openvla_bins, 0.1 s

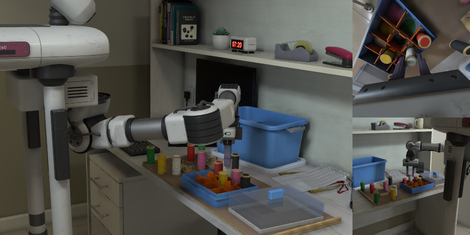R 170 143 1570, 0 98 22, 16 -21 96, 30. Base. Camera 579, 1 -98 -22

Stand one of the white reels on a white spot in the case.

128 132 129 128 128 128 62 128 128 128
